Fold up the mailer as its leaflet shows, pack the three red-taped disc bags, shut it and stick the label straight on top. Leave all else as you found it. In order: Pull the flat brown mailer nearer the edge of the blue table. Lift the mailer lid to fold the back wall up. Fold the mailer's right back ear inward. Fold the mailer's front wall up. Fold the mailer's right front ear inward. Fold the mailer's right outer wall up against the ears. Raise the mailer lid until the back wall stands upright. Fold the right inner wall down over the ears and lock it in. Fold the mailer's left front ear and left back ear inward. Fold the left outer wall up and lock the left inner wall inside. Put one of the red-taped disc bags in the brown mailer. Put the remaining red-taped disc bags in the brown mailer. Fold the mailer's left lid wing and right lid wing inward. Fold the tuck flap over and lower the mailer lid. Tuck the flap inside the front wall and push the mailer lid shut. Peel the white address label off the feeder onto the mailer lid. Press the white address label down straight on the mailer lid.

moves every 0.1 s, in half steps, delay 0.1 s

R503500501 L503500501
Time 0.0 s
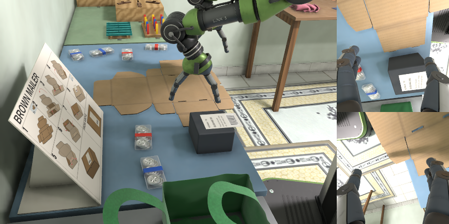C533 R547630582500600500401500515126t500425646i512574647m488574647e608545559 L523631475500600500599500485126t500575645i512426647m488426647e580536454

B501497502
B504489506
R502502503 L504498502 B509478513
B513467519
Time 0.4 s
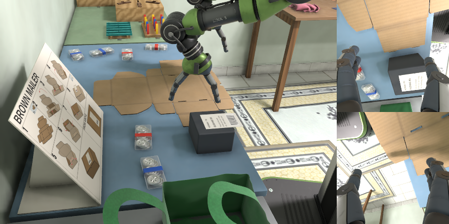C533 R545630583500600501401500513126t500425646i512574647m488574647e605544563 L522631476500600501599500487126t500575645i512426647m488426647e579536457

B517458525
B521450529
B523444531
B524441534
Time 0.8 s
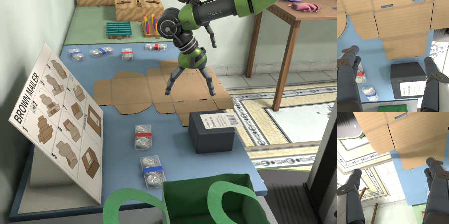C533 R532630596500600500400500505126t500425646i512574647m488574647e593544580 L518630487500600500600500495126t500575645i512426647m488426647e575535472

B525441536
B526442536
B524445533
B520450530
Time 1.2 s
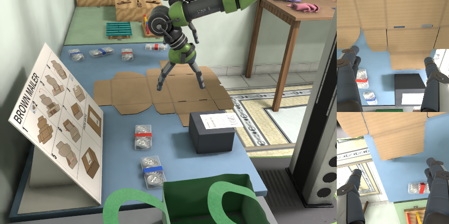C533 R513630607500600500400500494126t500425646i512574647m488574647e577545598 L511631498500600500600500506126t500575645i512426647m488426647e571537489

B517457526
B514465521
B511474515
B506485509
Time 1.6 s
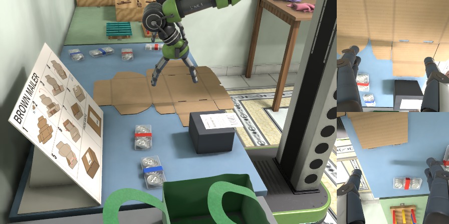C533 R501631615501600500401501488126t500425646i512574647m488574647e566545609 L506631505500600500599500512126t500575645i512426647m488426647e568537499

hold
hold
hold
hold
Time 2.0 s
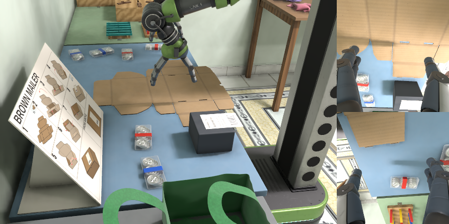C533 R501630614500600500401500487126t500425646i512574647m488574647e566545609 L507631504500600500599500513126t500575645i512426647m488426647e568537500

hold
hold
hold
hold
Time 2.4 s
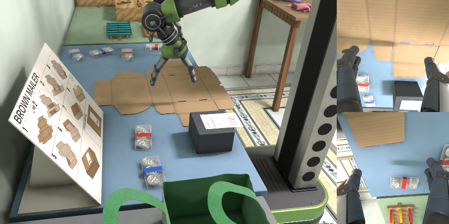C533 R500631615500600500401500487126t500425646i512574647m488574647e565545609 L506631505500600500599500513126t500575645i512426647m488426647e567537500

hold
R504502499 L504502499
R503514501e486506500 L504514499e486502500
R501532502e486524500 L503530501e486520500
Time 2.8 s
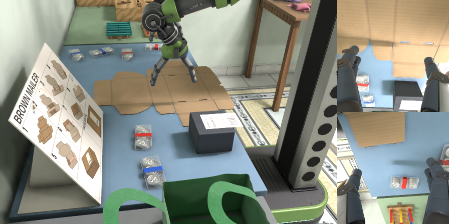C533 R501631614500600500401500487126t500425646i512574647m488574647e565545609 L506631505500600500599500513126t500575645i512426647m488426647e567537500

R502548499e486540500 L504548499e486536500
R502554499e486546500 L503554501e484542499
R503550498e490548500 L504550499e487544499
R503536501e490534500 L503534501e490532500
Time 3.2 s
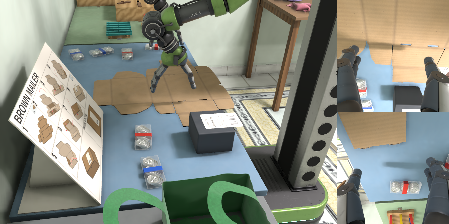C533 R501639614500600500401500487126t500425646i512574647m488574647e565553609 L506640505500600500599500513126t500575645i512426647m488426647e567545500

L504516499e490512500
R503506501
hold
hold
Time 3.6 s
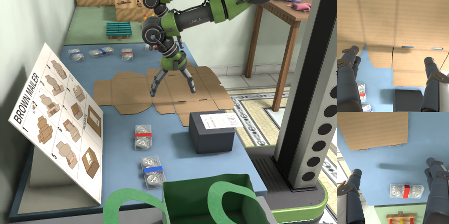C533 R501642615500600500401500487126t500425646i512574647m488574647e565556609 L506642505500600500599500513126t500575645i512426647m488426647e568548500

hold
R492504481503472508500t500504500i500496500m500496500 L506496491500526507500
R484506463506446515500t500512500i500488500m500488500 L508490483502552513500
R479506444506424520500 L510490479500574517500
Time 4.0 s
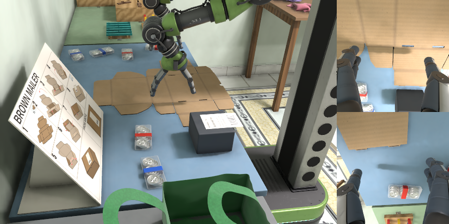C533 R499642612497600501403497475122t500430646i512569647m488569647e566557607 L506641504497600501600503501126t500575645i512426647m488426647e571551500

R479502437506418520500t500511499i500489499m500489499 L509490477498580518500
R477498428505414518500t500503500i500501500m500501500 L506494481494582516500
R480496424504414517500t500509501i500493501m500493501 L504496485491582516500
R481492416502414513500t500503500i500497500m500497500 L502500489491582516500
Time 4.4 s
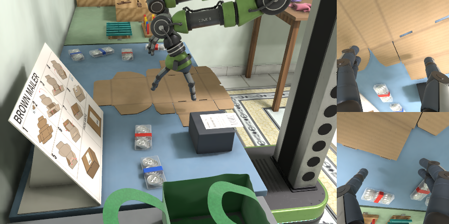C533 R495642603487599500423490437105t500439646i512561647m488561647e571559603 L507640501489599502591511461126t500575645i512426647m488426647e579556501

R488488411500414510500t500504500i500496500m500496500 L502500489490582517500
R494488410497412509500i500498499m500498499 L504502488492582517500
R502492414494412509500t500513501i500491501m500491501 L504502488492582517500
R503500427494414512500t500500499i500499500m500499500 L505504489496582515500
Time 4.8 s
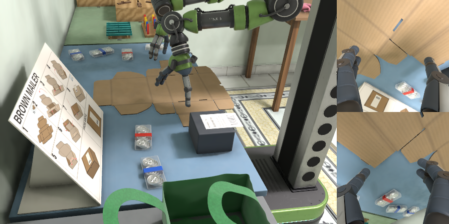C533 R492640586483598490470485406092t500445646i512555647m488555647e578562598 L506640498480598506557516420126t500575645i512426647m488426647e592562501

R505508443492414513500 L503506491499584516500
R504514461491414511500t500494499 L504510492502584513500
R504518473490418510500t500497500i500502499m500502499 L505512494505578511500
R503514486493442507500 L505510497503556508500
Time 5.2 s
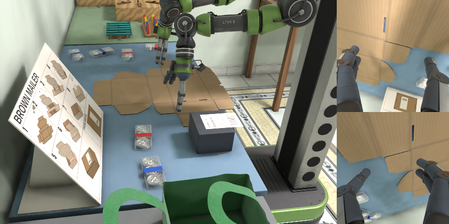C533 R493642578485596479513481403094t500444645i512555647m488555647e584564598 L507641497478596515518519403126t500575645i512426647m488426647e600565500

R501508494496468505500
hold
hold
hold
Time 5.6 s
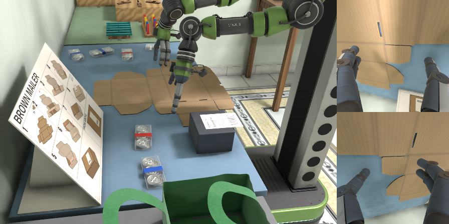C533 R493643577487596474533479408095t500443646i512556646m488556646e587565600 L507642497479596520499521402126t500575645i512426647m488426647e604566499

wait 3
R504502499 L504502502
hold
hold
R503500501
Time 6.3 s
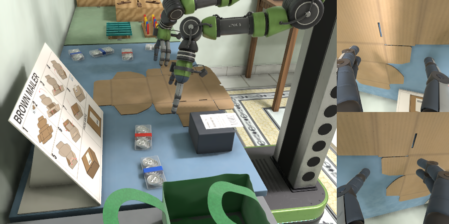C533 R493643576487596474533479408095t500443646i512556646m488556646e587565600 L507642497479596520499521402126t500575645i512426647m488426647e604566499

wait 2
R501518502 L502520499502502499500
R502534503 L502536499
R504540502 L503540498
R509532503 L507532500
